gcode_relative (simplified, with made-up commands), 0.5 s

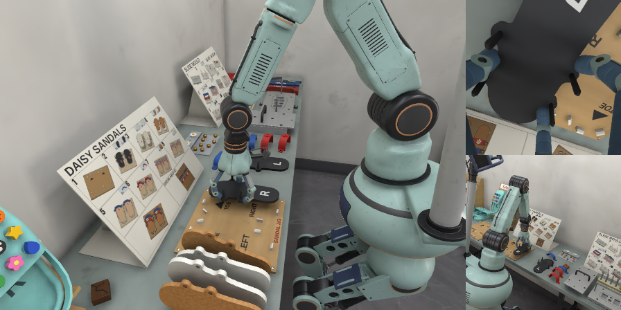R 357 101 46, 2 0 -100, 0 100 0, 82, tips 0 -57 147, 37 23 146, -40 24 146. Base. Camera 201 724 587, 21 -81 -54, -97 -24 -1

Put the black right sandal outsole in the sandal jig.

G91 G1 X4.5 Y24.7 Z-12.6 A0.0 B0.0 C0.0 S65.2
M100 (thumb) -1.0 0.8 0.5
M100 (index) 3.5 2.3 1.3
